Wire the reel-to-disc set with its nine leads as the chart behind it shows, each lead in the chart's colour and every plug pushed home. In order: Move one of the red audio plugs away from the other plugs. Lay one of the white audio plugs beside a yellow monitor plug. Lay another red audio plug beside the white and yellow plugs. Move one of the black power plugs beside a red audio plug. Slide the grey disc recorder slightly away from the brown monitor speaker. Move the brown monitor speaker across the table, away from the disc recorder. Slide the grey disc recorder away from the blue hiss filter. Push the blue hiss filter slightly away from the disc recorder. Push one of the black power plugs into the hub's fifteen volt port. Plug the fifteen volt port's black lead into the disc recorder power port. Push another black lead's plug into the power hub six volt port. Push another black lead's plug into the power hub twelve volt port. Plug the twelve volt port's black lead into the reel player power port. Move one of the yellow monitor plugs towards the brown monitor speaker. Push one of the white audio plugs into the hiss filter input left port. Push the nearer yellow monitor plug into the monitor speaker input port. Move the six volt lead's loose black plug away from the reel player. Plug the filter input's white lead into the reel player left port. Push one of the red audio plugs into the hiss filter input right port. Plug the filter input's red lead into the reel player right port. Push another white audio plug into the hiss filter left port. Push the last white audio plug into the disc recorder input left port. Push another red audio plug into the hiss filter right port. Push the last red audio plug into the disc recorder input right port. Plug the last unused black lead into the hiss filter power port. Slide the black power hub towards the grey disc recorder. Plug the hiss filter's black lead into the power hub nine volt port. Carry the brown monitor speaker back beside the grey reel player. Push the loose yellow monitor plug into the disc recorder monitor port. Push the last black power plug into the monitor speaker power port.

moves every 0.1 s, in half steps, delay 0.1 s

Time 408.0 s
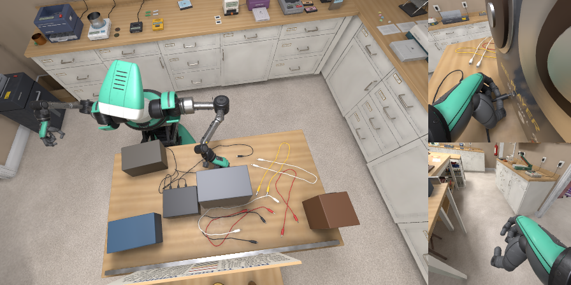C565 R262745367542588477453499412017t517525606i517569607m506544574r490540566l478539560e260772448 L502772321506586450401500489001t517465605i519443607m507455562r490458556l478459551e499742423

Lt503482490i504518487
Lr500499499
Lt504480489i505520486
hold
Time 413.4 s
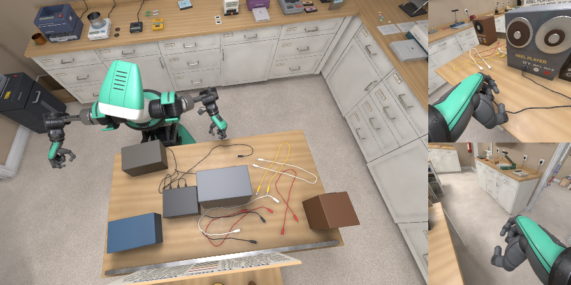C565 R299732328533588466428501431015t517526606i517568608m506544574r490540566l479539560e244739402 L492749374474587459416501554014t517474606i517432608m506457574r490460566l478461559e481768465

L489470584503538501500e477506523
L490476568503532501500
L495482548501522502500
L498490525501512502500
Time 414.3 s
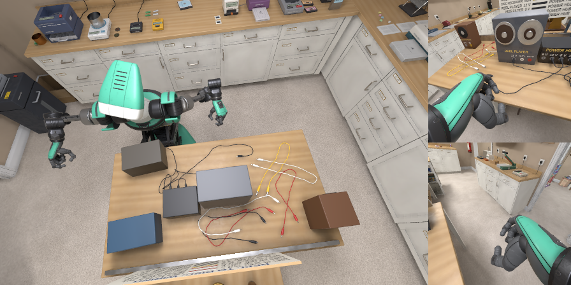C565 R299732328533588466428500431015t517526606i517568608m506544574r490540566l479539560e244739402 L489742393464588468434500575014t517474606i517432608m506457574r490460566l478461559e475772470

B500505500
B500509500
B499513500
B499518500
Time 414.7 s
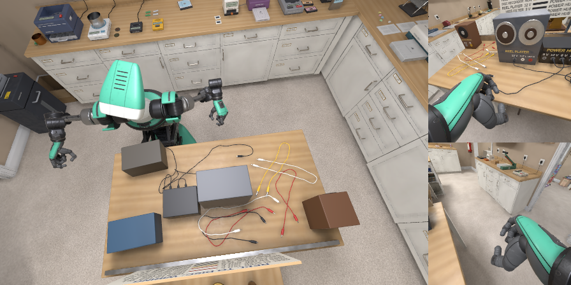C565 R300732328534588466428501431015t517526606i517568608m506544574r490540566l479539560e245739402 L491742393464588468434500575014t517474606i517432608m506457574r490460566l478461559e477772470

B500522500
B500526500
B499530500
B499535500
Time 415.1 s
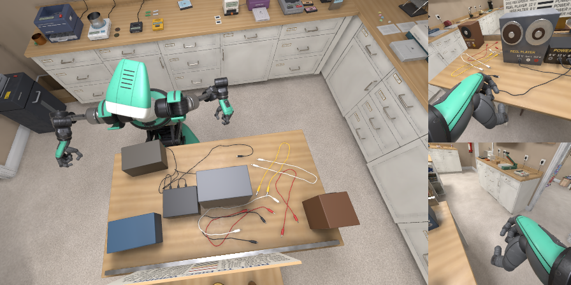C565 R309732329534588466428501431015t517526606i517568608m506544574r490540566l479539560e254739403 L499742394464588468434500575014t517474606i517432608m506457574r490460566l478461559e486772471

B499538500
B499542500
B499545500
B499548500
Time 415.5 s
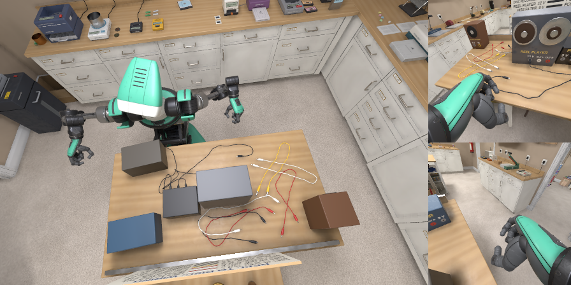C565 R325732331534588466428501431015t517526606i517568608m506544574r490540566l479539560e270739405 L515742396464588468434500575014t517474606i517432608m506457574r490460566l478461559e502772473

B499551501
B499554500
B498557500
B498559500
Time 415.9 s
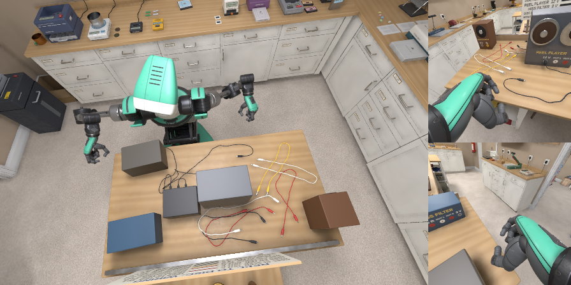C565 R346732334534588466428501430015t517526606i517568608m506544574r490540566l479539560e291739408 L536742399464588468434500575014t517474606i517432608m506457574r490460566l478461559e522772476

B499561500
B499563500
B498565500
B498566500
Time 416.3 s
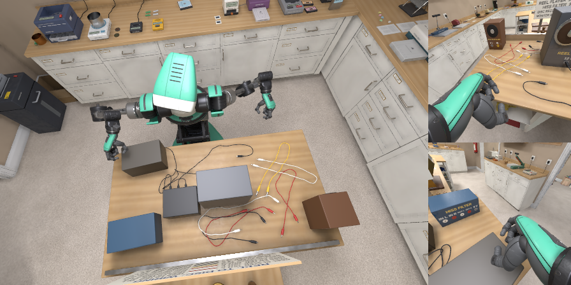C565 R374732338534588466428501430015t517526606i517568608m506544574r490540566l479539560e323739412 L565742403464588468434500575014t517474606i517432608m506457574r490460566l478461559e554772481

B498567500
B498568500
B499568500
B499568500
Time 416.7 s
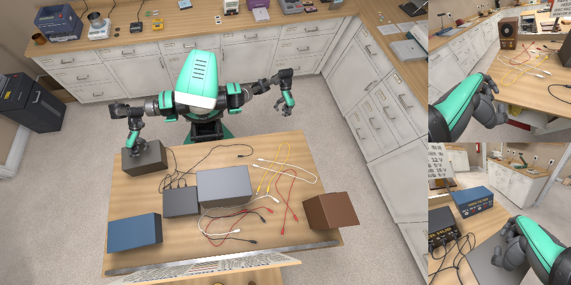C565 R399732341533588466428501430015t517526606i517568608m506544574r490540566l479539560e344739415 L589742406464588468434500575014t517474606i517432608m506457574r490460566l478461559e575772483

B498568501
B498568500
B498567500
B499567500
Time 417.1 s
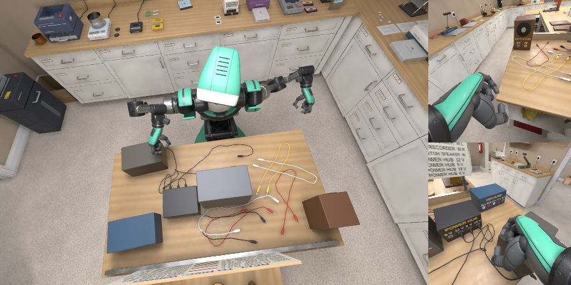C565 R427732345533588466428500430015t517526606i517568608m506544574r490540566l479539560e372739419 L617742410464588468434500575014t517474606i517432608m506457574r490460566l478461559e604772487

B499565500
B499564500
B498562500
B498560500
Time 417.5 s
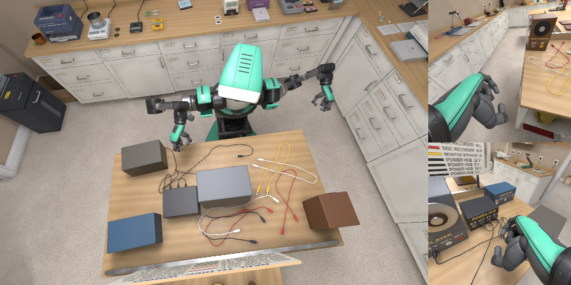C565 R455732349533588466428500430015t517526606i517568608m506544574r490540566l479539560e399739423 L645742414464588468434500575014t517474606i517432608m506457574r490460566l478461559e631772491

B498558500
B499556500
B499553500
B499549501
